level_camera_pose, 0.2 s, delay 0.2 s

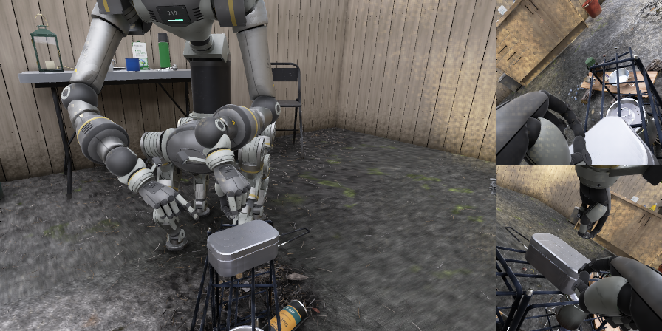R -169 361 636, 38 92 2, 71 -28 -65, 0, tips 27 65 80, 24 93 102, 5 34 54, -9 31 49, -19 31 46. L -42 322 569, 3 100 -7, -54 7 84, 0, tips 14 -34 88, 17 -43 90, 6 -38 52, -8 -37 46, -18 -36 42. Camera 790, 0 33 94, 100 0 0
R458590409538592502571472435000t500500500i500500500m500500500r500500500l500500500 L489581392503600493446507584000t500500500i500500500m500500500r500500500l500500500

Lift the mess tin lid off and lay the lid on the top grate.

Rt501501500i500499501m500500499r500500501l501500501 L488581391504600494446507584000t502487491i502512490m500501504r500502503l501501503
